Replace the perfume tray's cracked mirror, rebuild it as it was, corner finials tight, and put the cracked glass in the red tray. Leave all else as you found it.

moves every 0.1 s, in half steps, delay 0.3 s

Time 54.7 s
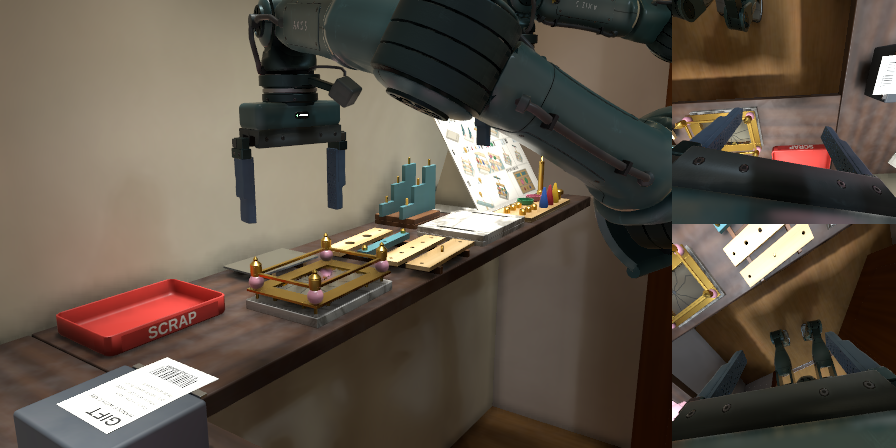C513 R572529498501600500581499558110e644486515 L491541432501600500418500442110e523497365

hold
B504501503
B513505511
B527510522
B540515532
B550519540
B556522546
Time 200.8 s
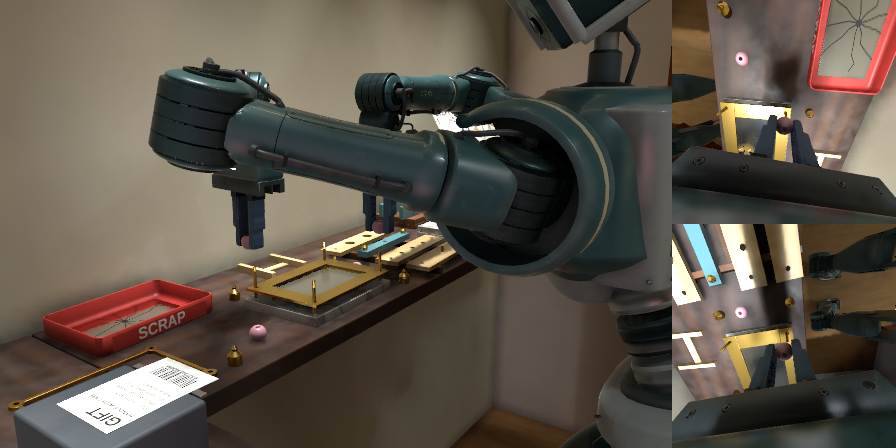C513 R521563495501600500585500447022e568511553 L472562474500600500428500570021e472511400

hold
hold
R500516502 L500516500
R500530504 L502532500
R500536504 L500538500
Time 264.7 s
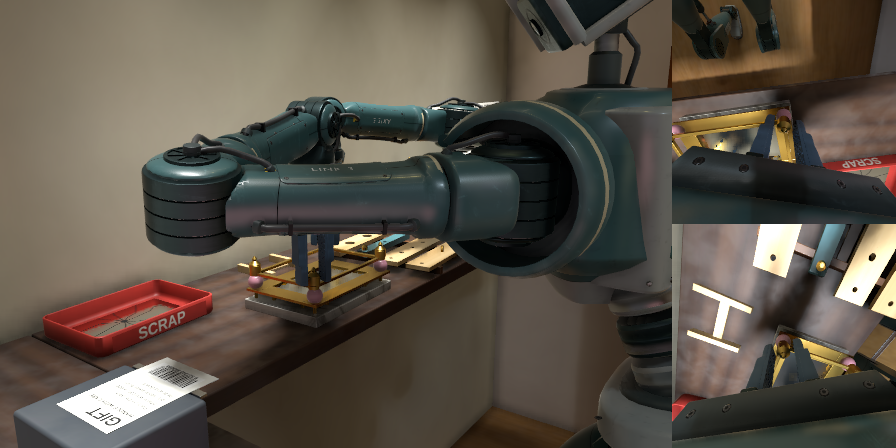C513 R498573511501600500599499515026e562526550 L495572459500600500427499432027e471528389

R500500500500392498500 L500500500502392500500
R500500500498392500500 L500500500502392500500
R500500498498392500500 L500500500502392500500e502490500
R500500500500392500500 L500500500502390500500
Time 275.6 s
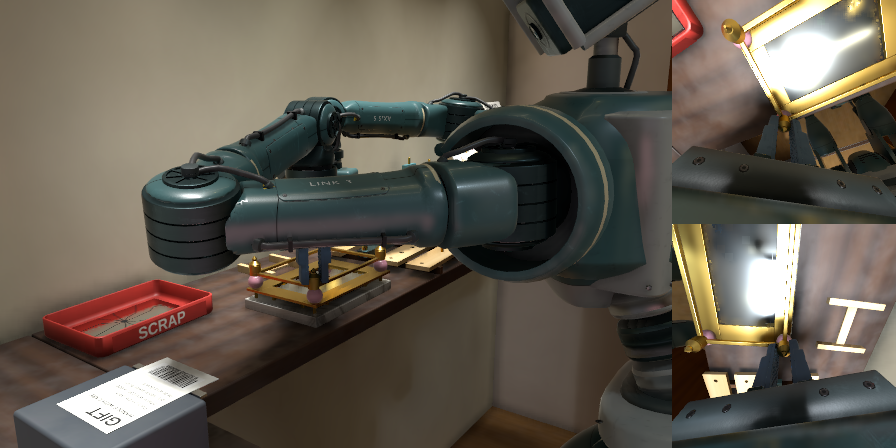C513 R498573511500600500412500547016e562523550 L495572459500600500600500510017e471533390

R500500500500484500510 L500498500500484500510
R500500500500464500500 L500498500500464500509
R500498500500432500500 L500500500500432500500
R500500500500402500500 L500502500500402500500
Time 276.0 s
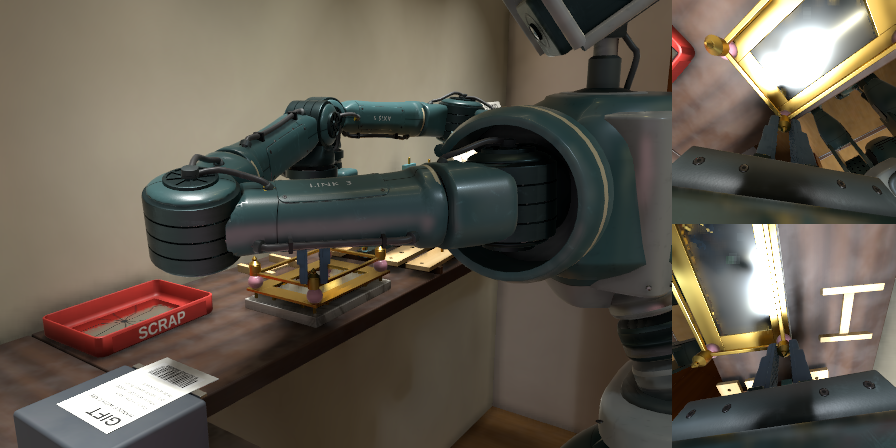C513 R498573511500600500414500551018e562523550 L495572459500600500600500506017e471533390

R500500500500388500500 L500500500500388500500
R502500500500384498500 L500500500502384500500e500490498
R502500500500384500500 L500500500502384500500
R500500500500382500500 L500500500500384500500
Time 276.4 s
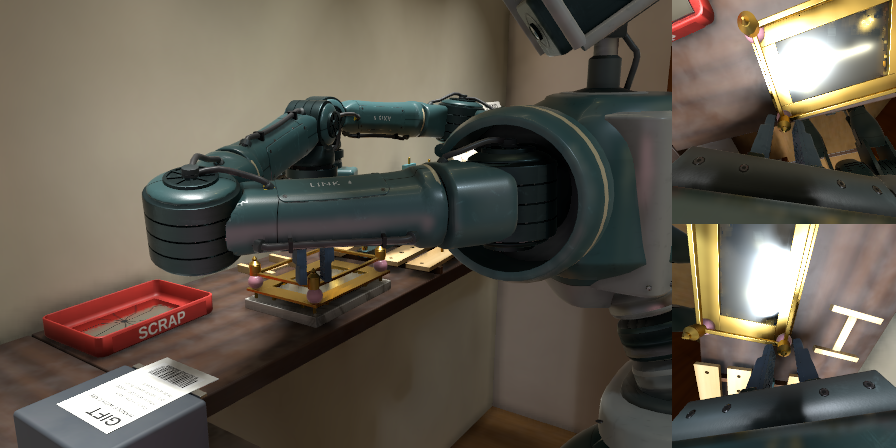C513 R498573511500600500400500499026e562524550 L495572459500600500582500557026e471533390

R498500500500382500500 L500500500500382500500
R498500500500384500500 L500500500502384500500e502492496
R500500500500384500500 L500500500502384500500
R502500500500384500500 L500500500502384498500
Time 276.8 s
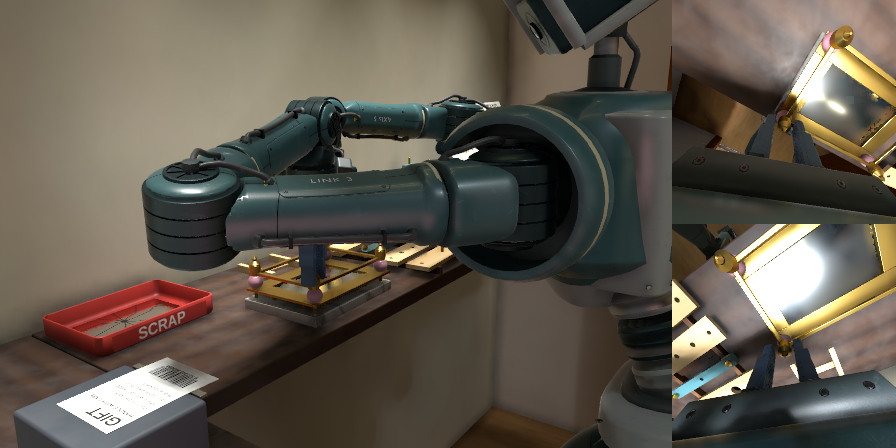C513 R498573511501600500434501425026e562525550 L495571459499600500514501599026e471532390

R500500500500384500500 L500500500500384498500
R500500500498382500500 L500500500500382500500e500488496
R500500500498384498500 L500500500500384500500
R500500500500386500500 L500500500502384500500
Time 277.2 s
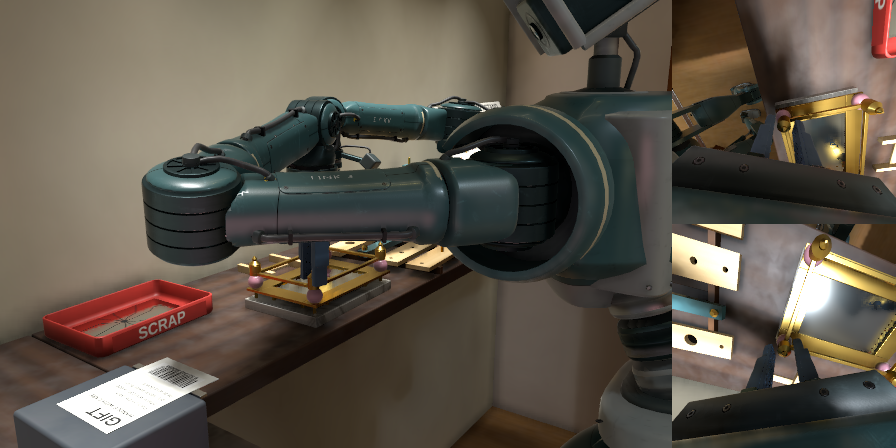C513 R498573511500600501510500401026e562526550 L495571459500600500436500577026e471531389

R500500500500384500500 L500500500502384500500
R500500500500384500500 L500500500502384500500
R500500500500384500500 L500500500500384498500e500492496
R500500500500384500500 L500500500500384498500
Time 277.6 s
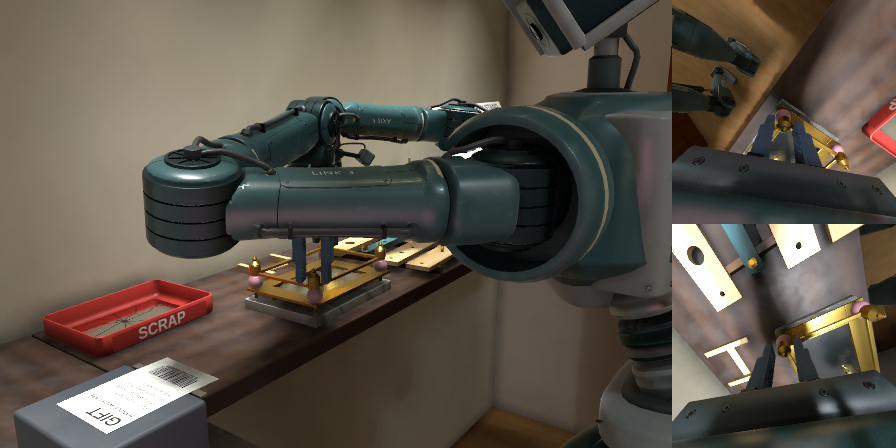C513 R498573510500600500580500440026e562526550 L495572459499600500400499504026e471529389

R500500500500384500500 L500500500502384500500
R500502500500382500500 L500500500502384500500
R500500500500384500500 L500500500502384500500e502492498
R500500500500384498500 L500500500500384500500
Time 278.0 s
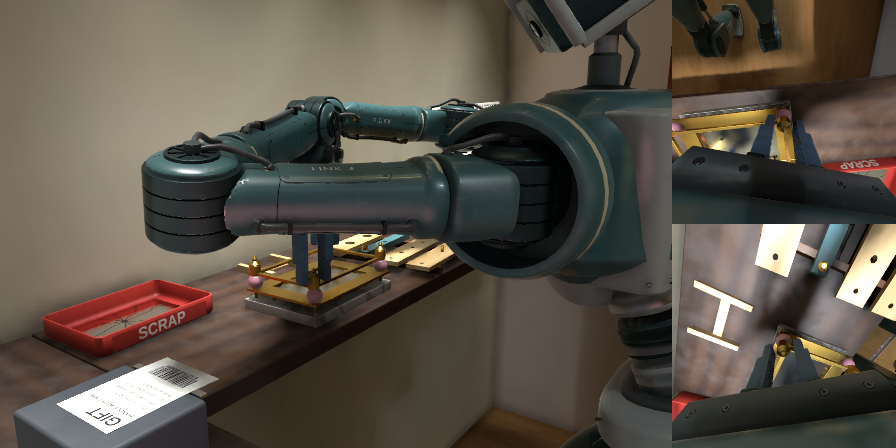C513 R498573511500600500598500520026e562527550 L495571459500600499430499429026e471528389

R500500500500384498500 L500500500500384500500
R500498500500392500500 L500500500502392498500e502492498
R500500500500432500500 L500500500502430500500
R500500500500472500500
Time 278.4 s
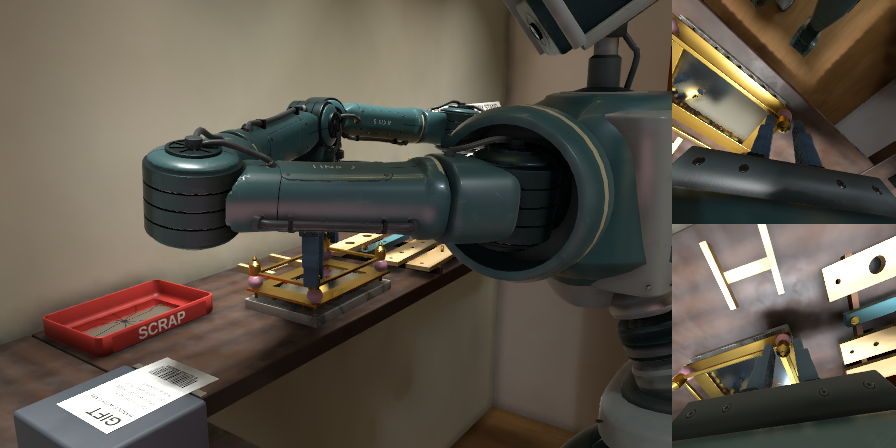C513 R498573511501600500551499586026e561527550 L495572459499600499505500400026e471526389

L500500500500496500500
hold
hold
hold
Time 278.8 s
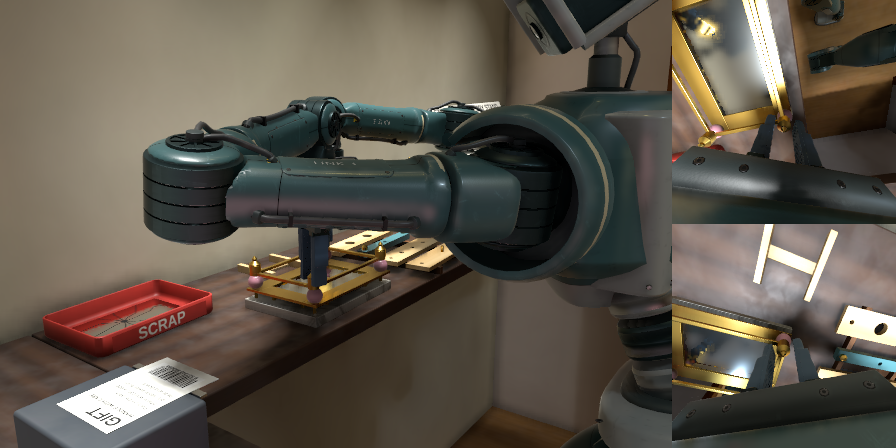C513 R498573511500600500512499599026e561527550 L495571459499600500545500411026e471526388

hold
L500502500
hold
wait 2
R500500500500500500474 L500500500500500500474
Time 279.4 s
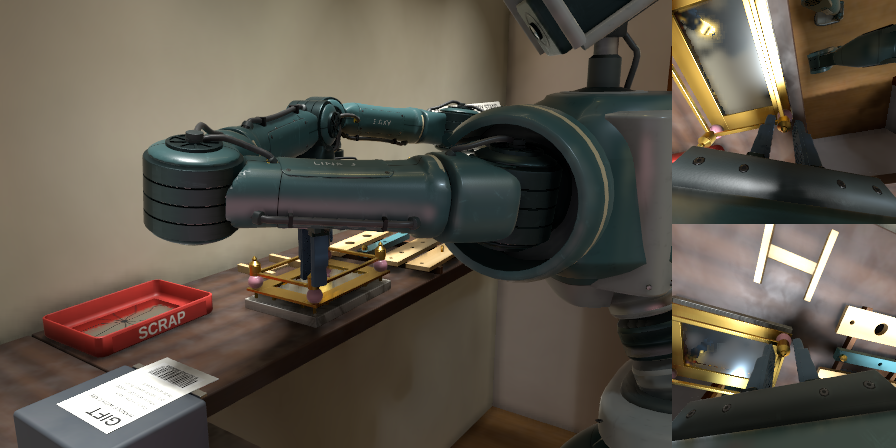C513 R498573511500600501513499599026e561527550 L495572459500600500545500411026e471526388

hold
hold
hold
hold
hold
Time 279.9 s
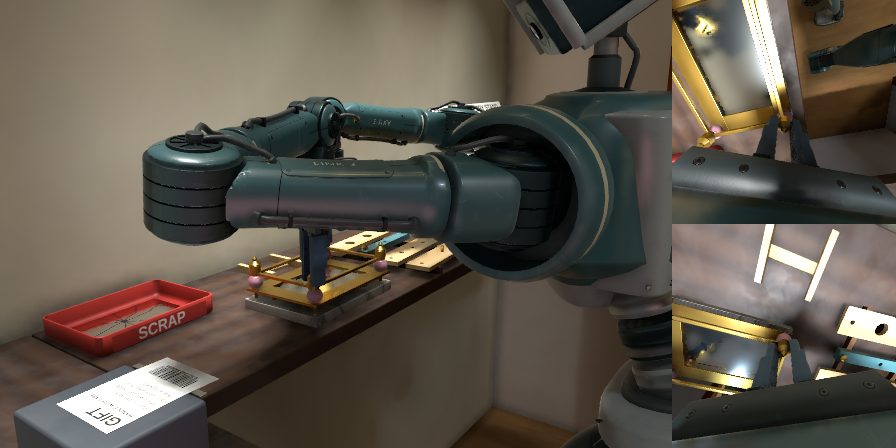C513 R498573510500600500513500599017e561527550 L495572459500600500545500411017e471526388

R500500502500520500500 L500500500500522500500
R500500502500558500500 L500500500500558500500
R500500502500588500500 L500500500498586500500
R500500500500598500500 L500500500498596500500
R500500500500600500500 L500500500498600500500
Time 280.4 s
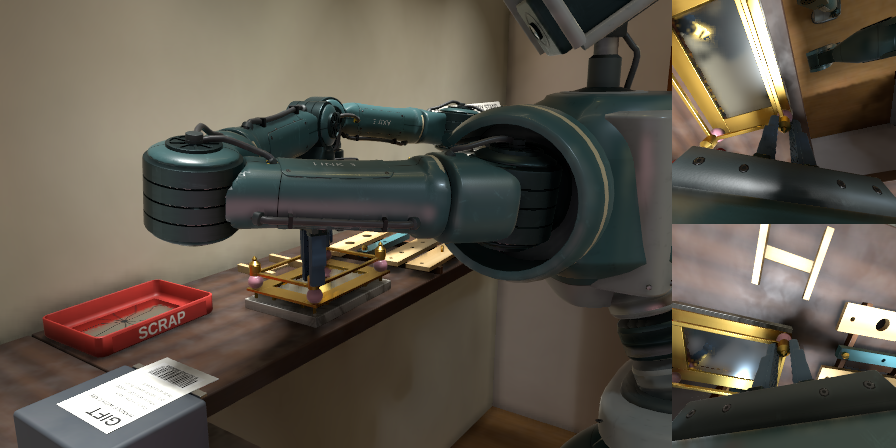C513 R498573510500600500530500595017e561527550 L495572459500600500528500404017e471526388

R500500502500600500500 L500500500498600500500
R500500502500598500500 L500500500498598500500
R500500500500598500500 L500500500498598502500
R500500500502598500500 L500500500500598502500
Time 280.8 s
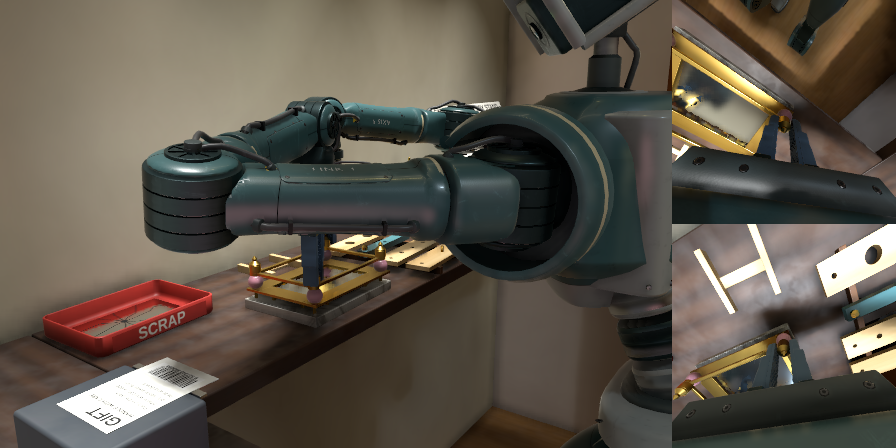C513 R498573510501600500585500553017e561527550 L495572459500600500459500409017e471528389

R500500500502598500500 L500500500500598502500
R500500500502600500500 L500500500498600502500
R502500500500600500500 L500500500498600502500
R502500500500600500500 L500500500498600500500
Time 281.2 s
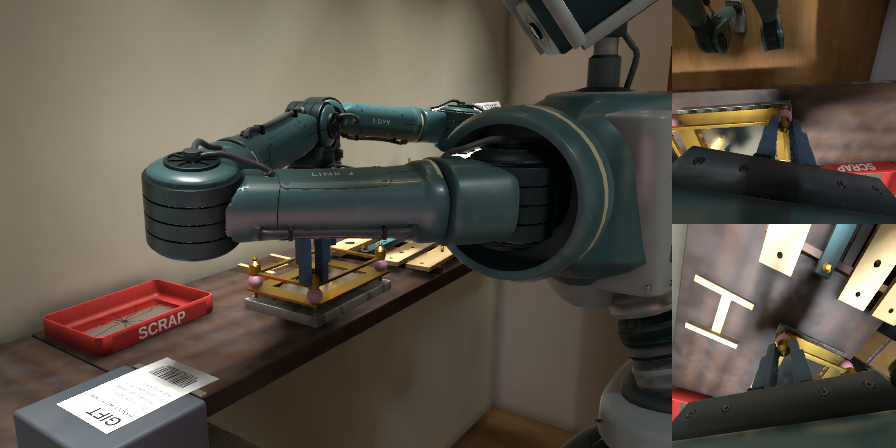C513 R498573510501600500599499486017e561527550 L495572459500600500410500457017e471530389

R502500500500600500500 L500500500500600500500
R502500500502598500500 L500500500500598500500
R502500500502598500500 L500500500500598500500
R502500500502598500500 L500500498500598500500
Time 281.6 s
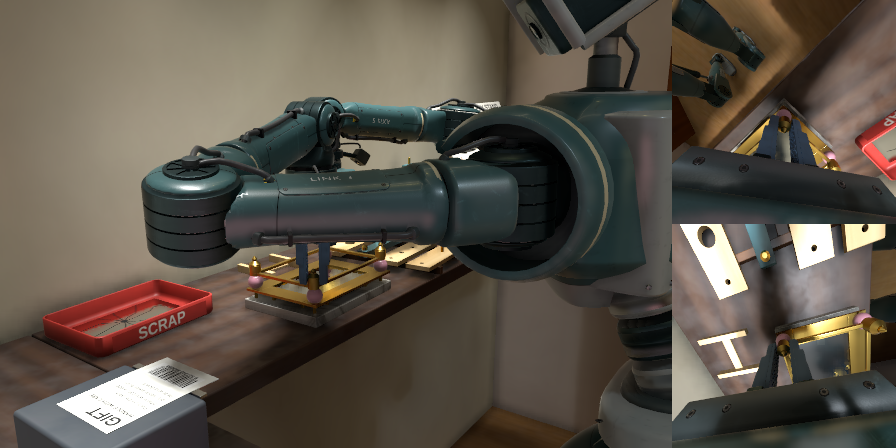C513 R498573510500600500565500424017e561526550 L495572459500600500404500527017e471532389

R502500500500598500500 L500500498498598500500
R500500500500596500500 L500500500498598502500
R500500500500598500500 L500500500498598502500
R500500498500598500500 L500498500500596500500
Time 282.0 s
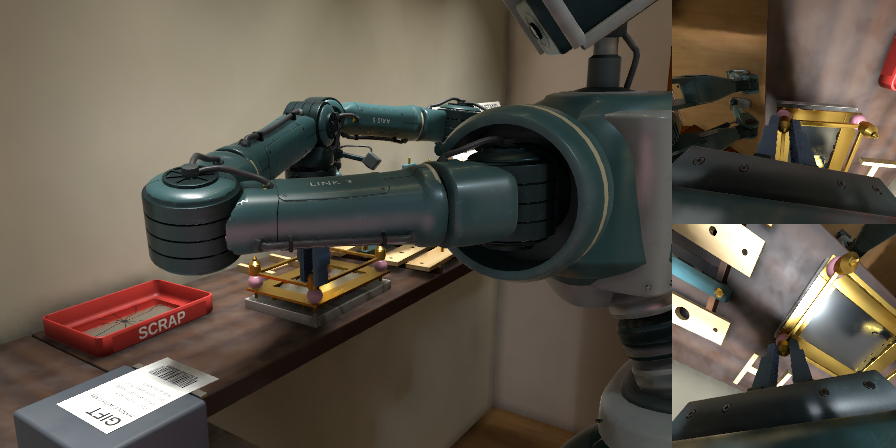C513 R498573510500600500501500400017e562526550 L495572459501600500443501582017e471533390

R500500500500464500500 L500500500500466500500
L500500500500426500500
hold
hold
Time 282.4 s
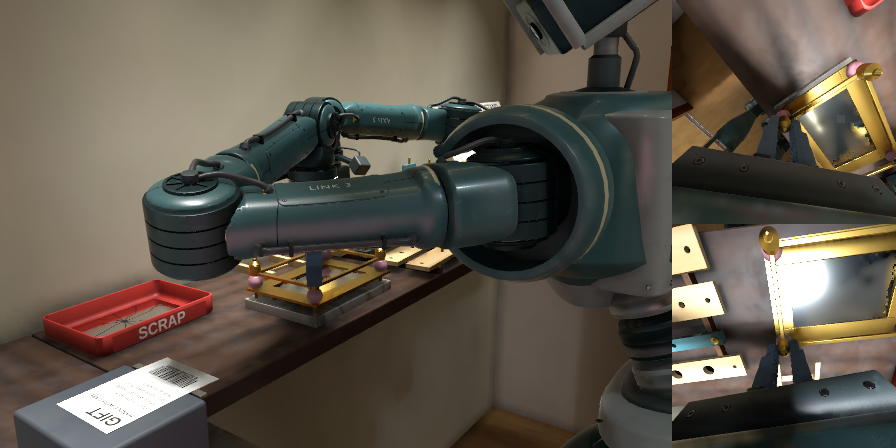C513 R498573511500600500459500409017e562525550 L495572459500600499482501598017e471534390

hold
R500500500500536500500 L500500500500534500500
R500500500500566500500 L500500500500564500500
R500500500500554500500 L500500500500554500500
